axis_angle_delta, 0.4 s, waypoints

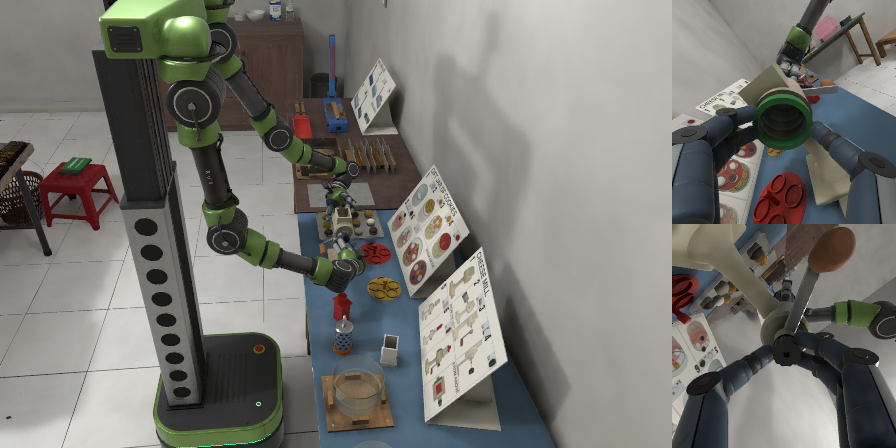R 473 -11 928, -2 100 0, -82 -2 57, 17, tips 0 -17 143, 12 18 145, -12 16 146. L 470 129 927, 1 -100 0, -74 -1 -67, 49, tips 0 33 145, 12 -34 146, -12 -33 146. Base. Camera 256 -1361 1961, 11 81 -58, 99 -11 3

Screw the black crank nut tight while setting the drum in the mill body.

right position: -0.2 0.0 -0.1; rotation: -0.02 1.00 0.00 30.4; gripper: 0.2; thumb: 0.0 2.5 -1.3; index: 0.0 -2.5 -1.1; middle: 0.0 -2.7 -1.3
left position: 0.0 0.0 0.0; rotation: 0.00 -1.00 0.00 25.0; gripper: 3.5; thumb: 0.0 -3.4 -1.1; index: 0.0 3.0 -1.0; middle: 0.0 2.7 -0.8
base: 0.0 0.0 0.0
